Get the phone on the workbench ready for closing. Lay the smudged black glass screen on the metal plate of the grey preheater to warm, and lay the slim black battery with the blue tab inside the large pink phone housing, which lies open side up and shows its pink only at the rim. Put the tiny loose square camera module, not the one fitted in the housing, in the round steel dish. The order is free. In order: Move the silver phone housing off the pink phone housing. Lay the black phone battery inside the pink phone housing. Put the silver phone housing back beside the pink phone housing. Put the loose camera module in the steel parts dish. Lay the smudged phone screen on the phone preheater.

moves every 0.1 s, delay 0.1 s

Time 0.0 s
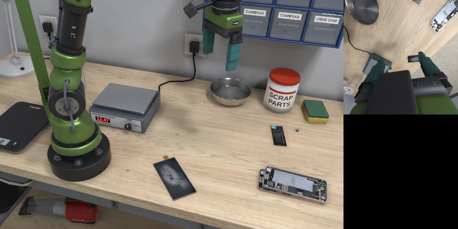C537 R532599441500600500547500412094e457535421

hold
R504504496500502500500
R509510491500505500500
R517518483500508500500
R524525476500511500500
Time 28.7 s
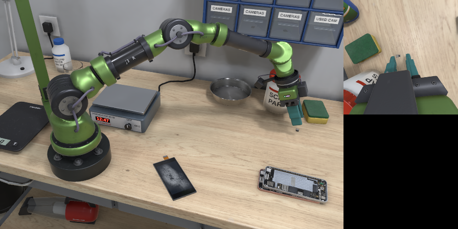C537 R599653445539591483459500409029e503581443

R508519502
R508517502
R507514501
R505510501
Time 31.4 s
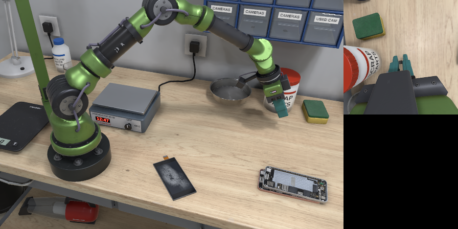C537 R585649451546589495489500401014e491561441

R454494540500465496500
R458497547501466497500
R462499551502466497500
R465500554503466497500
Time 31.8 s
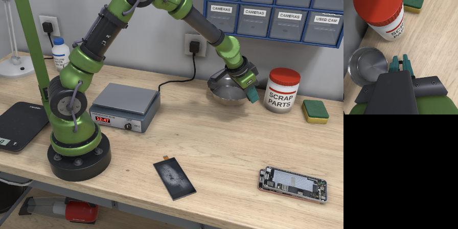C537 R565645468548585521540500408014e481549431

R472505550503470497500
R484517541502479498500
R496525530502488499500
R503525519501495500500
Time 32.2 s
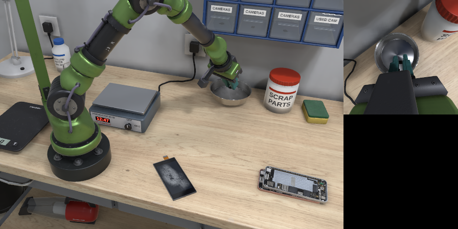C537 R554648490538582542575499434014e486552426

R506520510
R505514505
R503509502
R500504501
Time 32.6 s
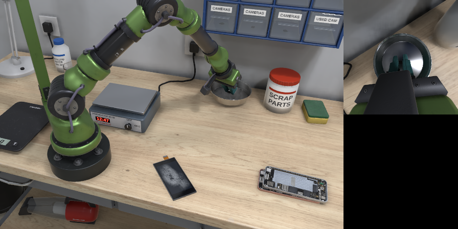C537 R555657495536582545578500437014e493559430

hold
hold
hold
R500500500500500500513
hold
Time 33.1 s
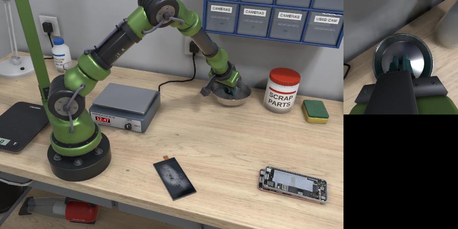C537 R555658496536582545578500437014e493559430

hold
hold
hold
hold
R497491496
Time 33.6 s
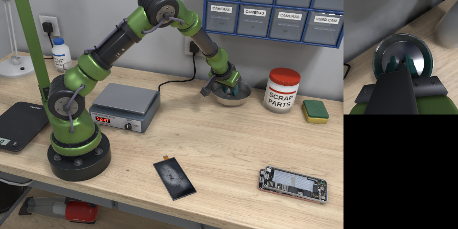C537 R555658496536582545578500437027e493559430

R493480490
R488472481499504501500
R484472472498509502509
R480484460496518504500
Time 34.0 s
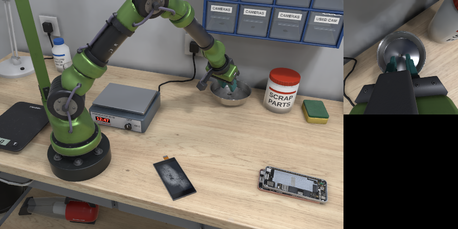C537 R551649490538583542575500434027e487553427

R477497450494528507515
R476502446494533508500
R475503445496534509507
R474504444497534510500
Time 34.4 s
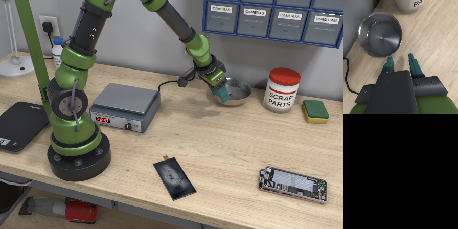C537 R541647468542589519541500409048e470542431

R473505444497534510507
R473505445498533510500e486494494
R473505446500533510507
R472505446501534511500
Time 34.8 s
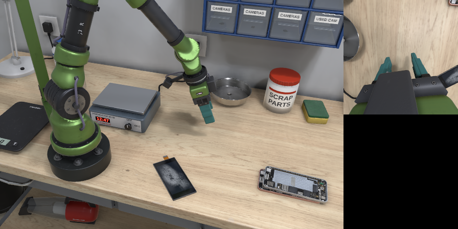C537 R529649444532595498491501400062e460538431

R471505448502534511507
R472505449503533509500
R472505450504533509506
R473504451506532508500
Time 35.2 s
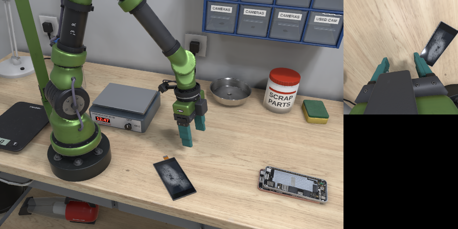C537 R515651421514599491443501418076e457536426

R475504455506529507504
R479503463505525505500
R484502470504520504500
R489501479503514503500
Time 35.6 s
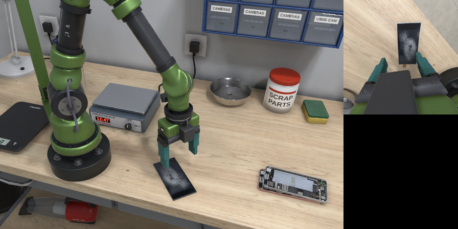C537 R505653403502600497414500449080e456535420

R493501486502509501500
R496501493501504500500
R499500498500501500503
hold
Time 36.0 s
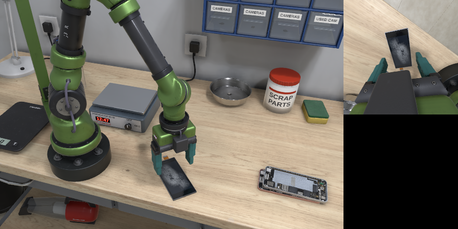C537 R502653398500600500409500459080e457535418

hold
hold
hold
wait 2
R500509500500500500496
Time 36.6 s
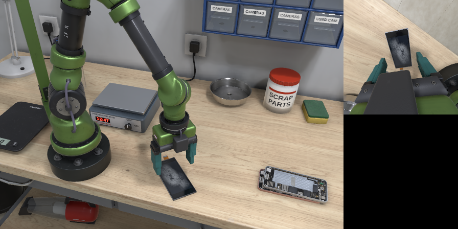C537 R502653398500600500409500459083e457535418

R500518500
R500521500
R500519499500500500496
R500515500500500500496
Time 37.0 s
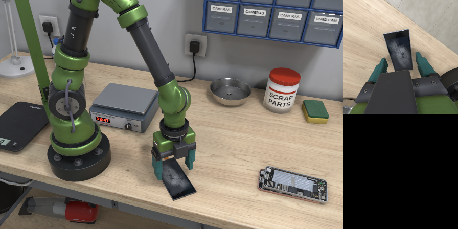C537 R502659398500600500409500459079e463537419

R500511500
R500506500
hold
hold
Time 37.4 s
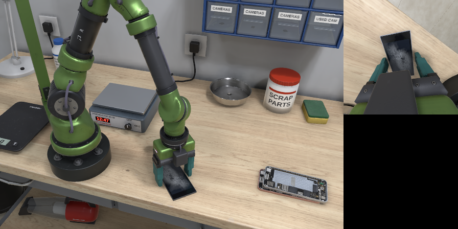C537 R502664397500600500409500459075e469540418

R500500500500500500496
hold
R500500500500500500496
hold
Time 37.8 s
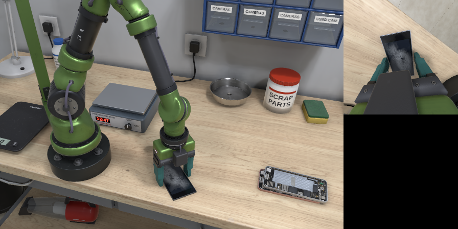C537 R502664397500600500409500459071e469540418

R500500500500500500496
hold
R500500500500500500496
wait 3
R500488500
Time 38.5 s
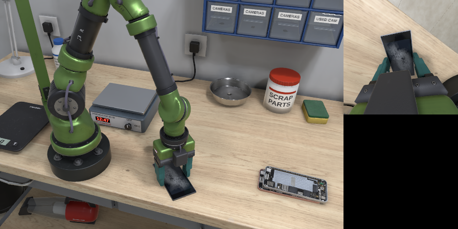C537 R502664397500600500409500459065e469540418

R499476503500499500500
R493467514500495500500
R485464526500491500500
R479468537500487500500
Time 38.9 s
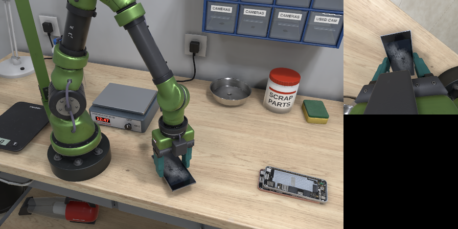C537 R501655400500600500410500456065e457535418

R474473545500484501500
R472476548500483501500
R472479549501482501500
R471482550501482501500
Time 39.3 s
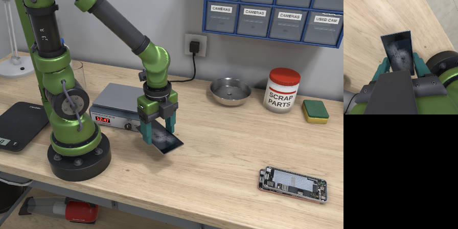C537 R491642419501600499423500437065e433533409

R471485551500482501500
R470490553501482501500
R470494554501482501500
R470497554501483501500
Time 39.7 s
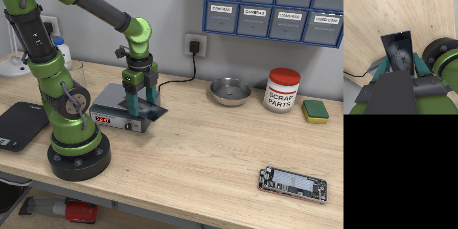C537 R478635441500600499443500418065e426534404

R470501553501483501500
R473507547501485501500
R478513538501488501500
R487520522501493501500
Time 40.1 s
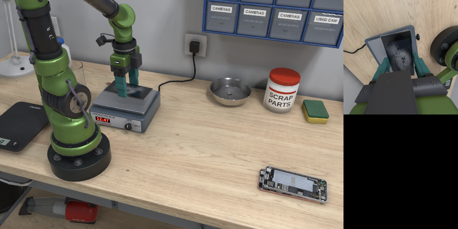C537 R466636464500600499465499406065e432533411

R495524508
R499520502501499500500
R500512501
R500506500500500500500
